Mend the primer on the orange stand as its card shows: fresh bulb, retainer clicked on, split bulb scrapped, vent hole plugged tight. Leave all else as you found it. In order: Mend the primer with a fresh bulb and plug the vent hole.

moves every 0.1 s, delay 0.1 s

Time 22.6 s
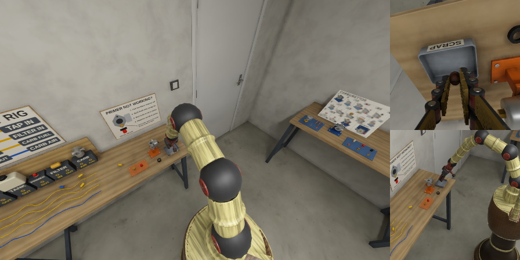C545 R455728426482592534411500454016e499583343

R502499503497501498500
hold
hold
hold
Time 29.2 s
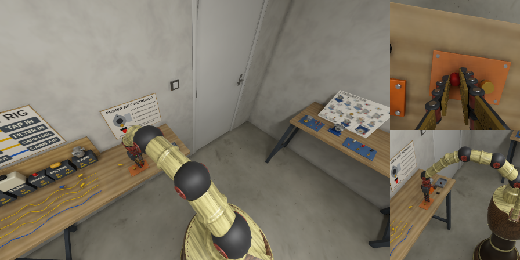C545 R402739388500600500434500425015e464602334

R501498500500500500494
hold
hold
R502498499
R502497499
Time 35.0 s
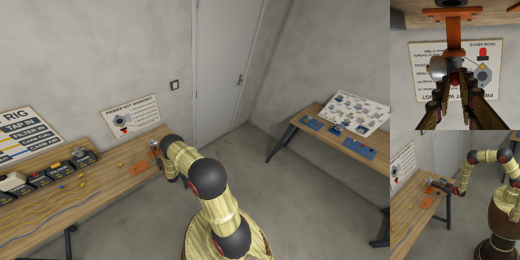C545 R427719410440500580420500440015e483616338

R494498510
R494497511
R501498501
hold
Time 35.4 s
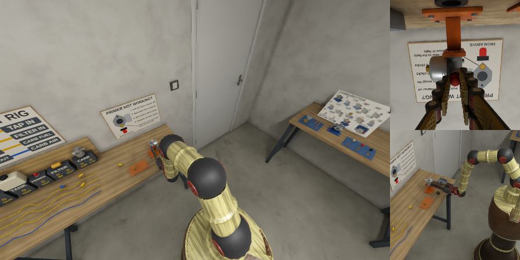C545 R426719412440500580420500440015e482617339

hold
hold
hold
hold
R502498499
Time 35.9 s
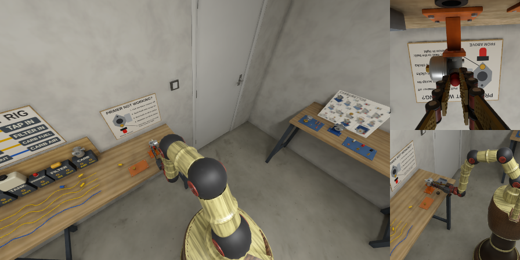C545 R427719410440500580420500440015e483616337

hold
hold
hold
R502498499500500500510
hold
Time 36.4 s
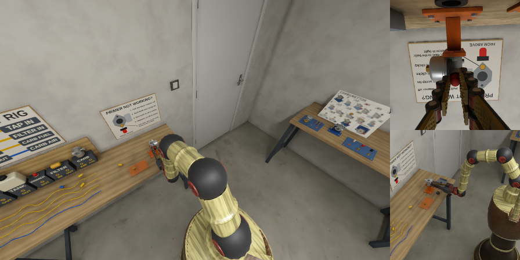C545 R427719409440500580420500440015e484616337

hold
hold
hold
hold
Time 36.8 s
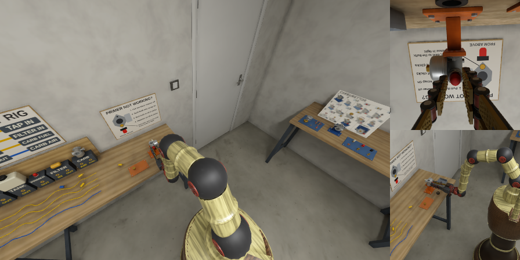C545 R427719409440500580420500440025e483616337

R503498498
R507498492
R512498486498500499516
R514500481494500496500
R512501482490499493500
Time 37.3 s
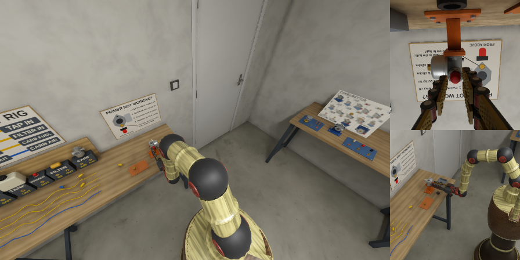C545 R431719406440502580420500440025e485613335

R509504484487499490500
R506505489485499489500
R503505492483499488500
R503505493483499487500
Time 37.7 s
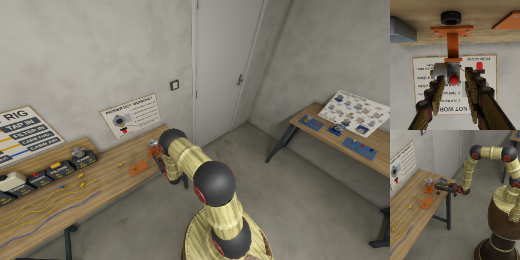C545 R433721400441525577421500439041e487599332

R503504494483499487500
R503504495483499487500
R501502498483500487500
R500503500483500487500
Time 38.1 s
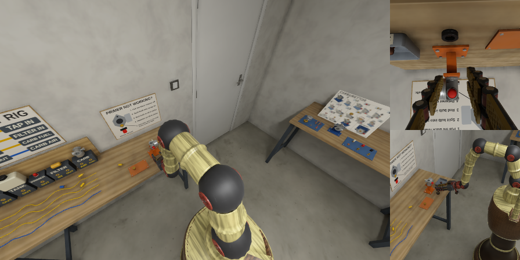C545 R434724398447552567422500438041e490585328

R499502503483500487500
R499502506483500487500
R498502507483501487500
R499504506483501487500
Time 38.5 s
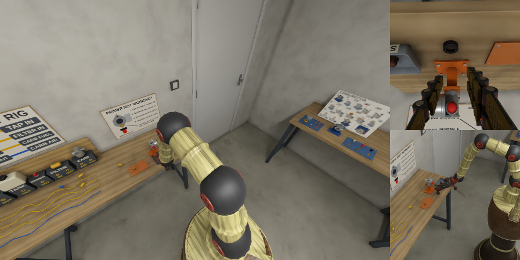C545 R433726399459575552422501438041e490578328

R499505505483500487500
R500506504483500488500
R500507504483501488500
R502508503483501487500
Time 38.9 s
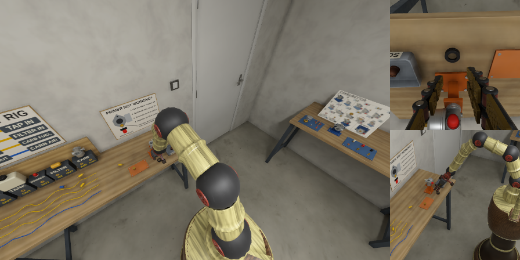C545 R432728401474591533422500438041e487579333

R502508503483501487500
R502508501484500488500
R502508501486500489500
R503507500488500491500
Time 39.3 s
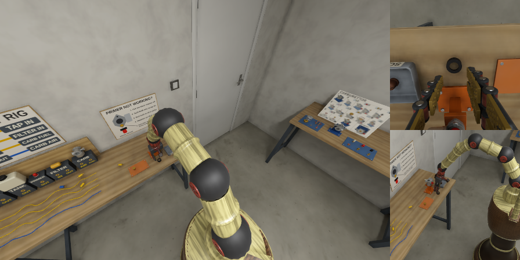C545 R433732402492599511421500438041e482587339

R502504500492501494500
R502501500496500497500
R502500500498500499500
R502499500499500499500
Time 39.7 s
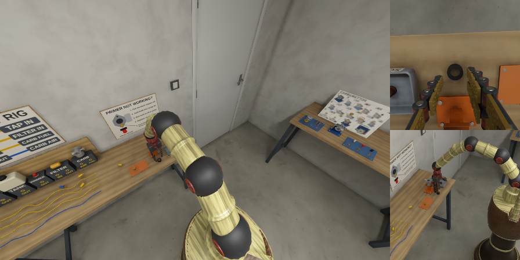C545 R433734402500600501421500439041e480591342

hold
R500499500500500500500
hold
hold
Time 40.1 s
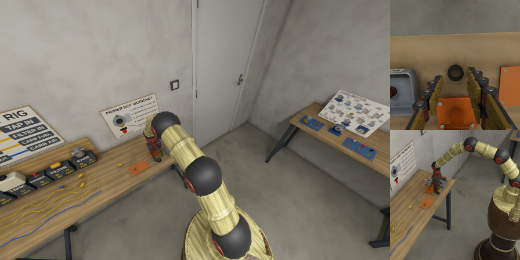C545 R433735402501600500421500439041e480592342

R502504499
R503511497500500501500
R503516497
R502514499500500501474
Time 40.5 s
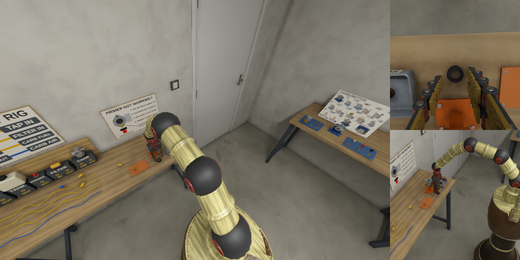C545 R433738402500600500421500439041e479594343

R502509500
hold
hold
R502498499
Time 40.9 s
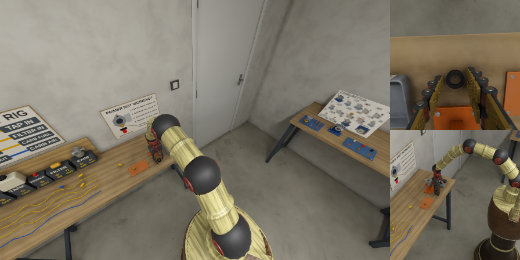C545 R433742402499600500421499439035e479596344

hold
hold
hold
hold
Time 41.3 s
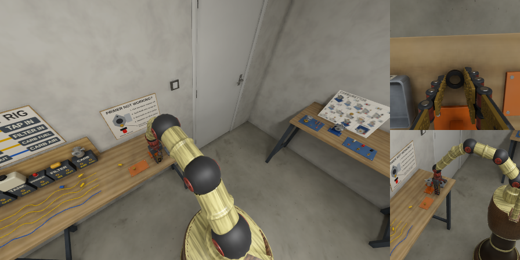C545 R433742402499600500421499439030e479596344

R501491499501500500500
R501484499503500501500
R501481500507500505500
R502485499511500509500
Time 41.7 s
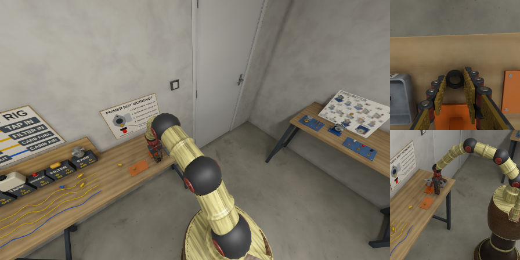C545 R433739401499600502421500439030e480593342

R502487499515500512500
R502487499516500512500
R502488499516500512500
R502489499516500512500
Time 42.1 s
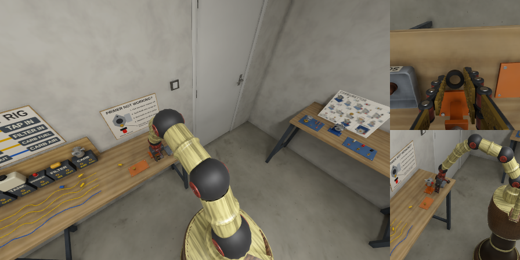C545 R433734402485597520421500439030e484584336

R503490498516500512500
R503490497516499512500
R504490495516500512500
R505491494516500513500
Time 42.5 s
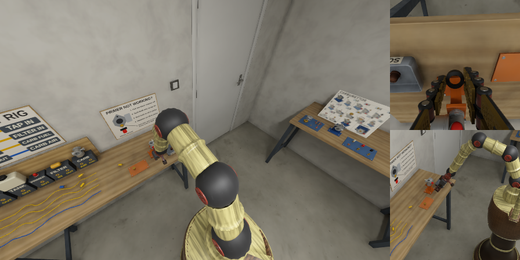C545 R434730401467584543421500438030e489579330

R506492494517500513500
R505493495517500513500
R504493496516500512500
R502492498516500512500
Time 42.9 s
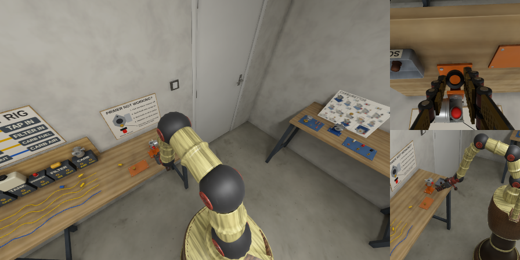C545 R435727399455568558421500439030e490582329

R501491501517500512500
R500492503517500513500
R498491505517500513500
R497491506517500513500
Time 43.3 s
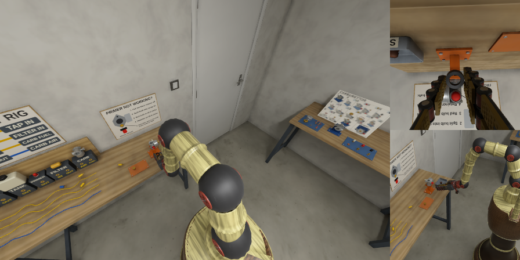C545 R435724400444542572421500439030e488594332

R496490507517500513500
R495491507516501512500
R496492507515501511500
R496492506513501509500
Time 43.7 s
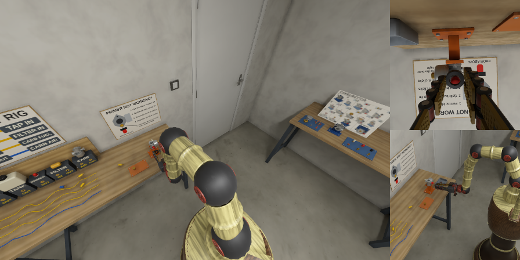C545 R433720402440515579421500439030e485608334

R498494505509500507500
R499496503505500504500
R500498501503500502500
hold
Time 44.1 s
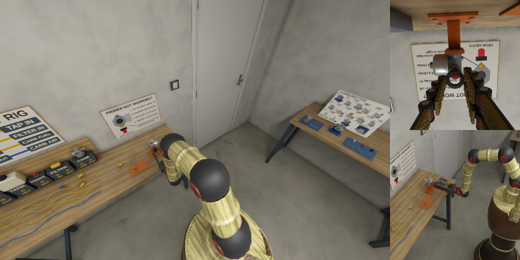C545 R432719404440501580420500440030e485614335

Re504507493
R501498501500500501500
Re503503495
hold
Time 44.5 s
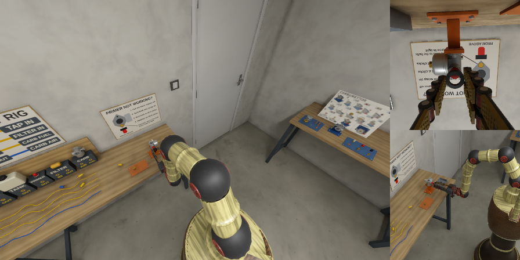C545 R432718404440499580420500440030e485615334

hold
hold
R501499500
R499499502
R498498503
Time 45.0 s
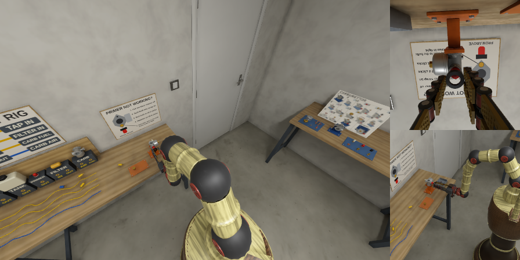C545 R431719404440500580420500440030e485616334

R497498504
R498498504
R498498505
R498497505
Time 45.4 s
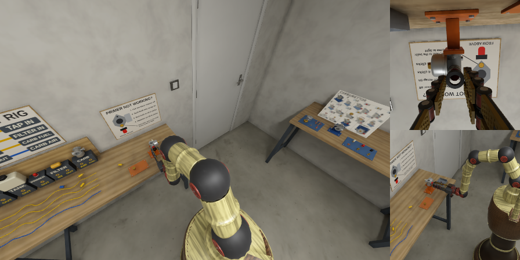C545 R430719406440500580420500440030e485616335

R498498505
R498498504
R498498504
R498498504
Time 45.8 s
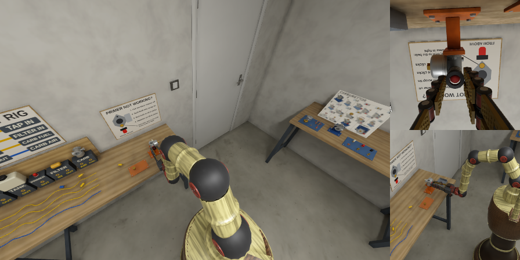C545 R429719408440500580420500440030e485616335

R498498505
R498498505
R498498505
R498498504
